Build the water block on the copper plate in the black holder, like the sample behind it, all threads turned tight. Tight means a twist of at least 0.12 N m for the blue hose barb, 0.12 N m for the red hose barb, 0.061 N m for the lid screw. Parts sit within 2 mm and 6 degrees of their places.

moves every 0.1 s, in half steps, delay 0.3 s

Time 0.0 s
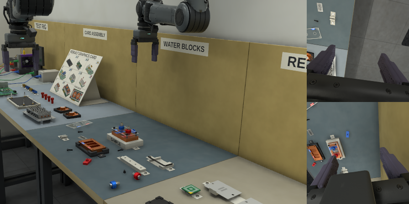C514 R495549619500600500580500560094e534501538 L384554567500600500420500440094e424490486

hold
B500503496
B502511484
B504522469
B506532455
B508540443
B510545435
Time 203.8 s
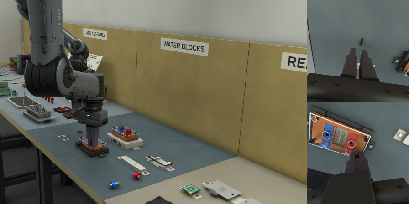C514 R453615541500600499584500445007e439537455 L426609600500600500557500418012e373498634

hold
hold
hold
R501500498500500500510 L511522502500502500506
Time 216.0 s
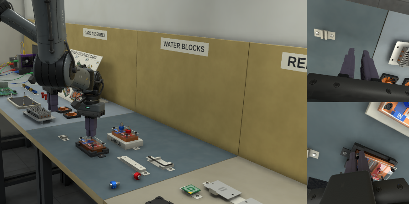C514 R447615567500600500586500449007e436536480 L400602603501600499440501580017e337499629

R500502497500562500500
R500502497498542499510
R500502497500522500509
R500502497499508502500e503502497
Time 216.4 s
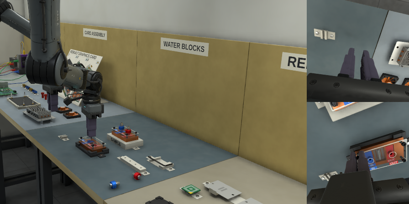C514 R447615566500600500539500408007e431536483 L400602603501600499440501580017e337499629

hold
R502498501500492500500
R500498503502450501500
R500500500500406500500
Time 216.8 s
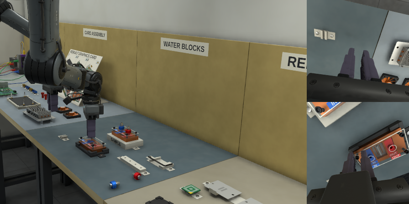C514 R447616566500600499529499404016e431536483 L400602602501600499440501580017e337499629

R501500498500388500500
R500498500502384501500
R499500502502384501500
R500502500502384501500
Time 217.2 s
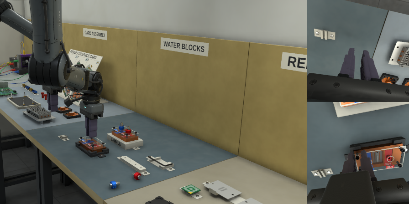C514 R447615566500600499577499436016e436537480 L401602603501600499440501580017e337499629

R500500500502384501500
R502500501500384500500
R500500500499384502500
R499500502499384502500
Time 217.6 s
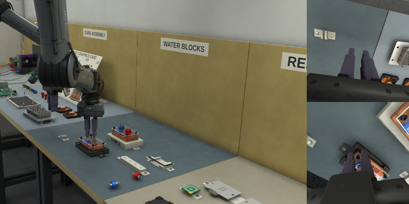C514 R447615566500600500598500520016e442537479 L400602603501600499440501580017e337499629

R500500500502384501500
R500500500502384501500
R500500500499386502500
R499498502499384502500
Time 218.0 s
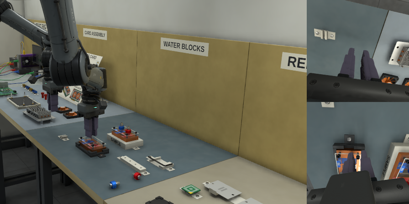C514 R447615566500600500546500589016e450535482 L400602603501600499440501580017e337499629

R499498502500384503500
R501500498500384500500
R501500498500386500500e546474532
R500500500499386502500
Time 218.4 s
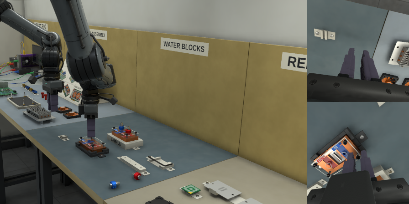C514 R447615566500600500460500592016e461531489 L400602603501600499440501580017e337499629

R499500502500384503500
R499500502502384501500
R500500500500384500500e532470531
R500500500499384502500
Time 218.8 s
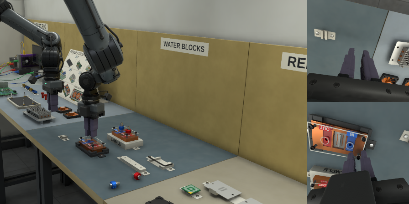C514 R447615566500600500404500528016e471525496 L400602603501600499440501580017e337499629

R499500502499384502500
R502498501502384501484
R500498500502384501500
R498500499500392500500e516470527
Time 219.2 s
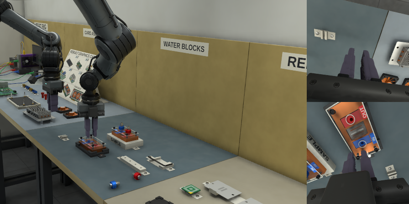C514 R447615566500600499418500443016e477518504 L400602603501600499440501580017e337499629

R499500502500434500500
R500500500499478502500
hold
R500500500500500500500
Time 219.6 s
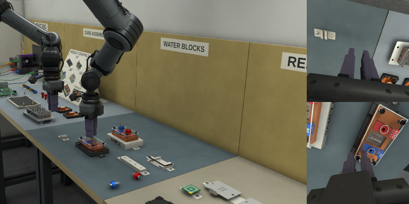C514 R447615566500600500476500403008e481512509 L400602603501600499440501580017e337499629

hold
hold
R500500500500550500500
R500500500500600500500
R500500500500616500500
